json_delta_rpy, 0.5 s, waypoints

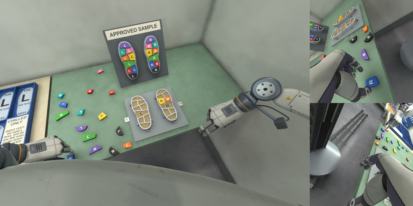R 365 -188 106, 0 1 -100, -49 87 1, 86, tips 15 -4 124, 24 98 126, 6 98 126, -10 40 66, -22 39 60. L 167 380 60, 0 0 -100, -67 75 0, 24, tips 15 -20 124, 15 -74 126, 6 -43 74, -10 -40 66, -21 -39 60. Base. Head 10 57. Camera 119 12 625, 53 9 -84, 17 -99 0

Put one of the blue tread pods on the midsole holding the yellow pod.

{"right": {"position": {"x": -0.3, "y": -0.1, "z": 0.1}, "grip": 0.91, "thumb": {"thumb_x": 0.0, "thumb_y": -0.5, "thumb_z": 0.0}, "index": {"index_x": 0.0, "index_y": 0.2, "index_z": 0.0}, "middle": {"middle_x": 0.0, "middle_y": 0.7, "middle_z": -0.1}, "ring": {"ring_x": 0.0, "ring_y": 0.1, "ring_z": 0.1}, "little": {"little_x": 0.2, "little_y": 0.4, "little_z": -0.3}}, "left": {"position": {"x": 0.0, "y": 1.9, "z": -36.3}, "rotation": {"roll": -0.4, "pitch": -0.1, "yaw": -0.4}, "thumb": {"thumb_x": 0.6, "thumb_y": 0.3, "thumb_z": -0.2}, "index": {"index_x": -0.2, "index_y": 0.4, "index_z": 0.0}, "middle": {"middle_x": -0.4, "middle_y": -0.6, "middle_z": -0.1}, "ring": {"ring_x": -0.1, "ring_y": -0.8, "ring_z": -0.9}, "little": {"little_x": 0.1, "little_y": 0.0, "little_z": -0.6}}, "base": {"forward": 0.1, "left": -0.2, "turn_left": 0.0}}
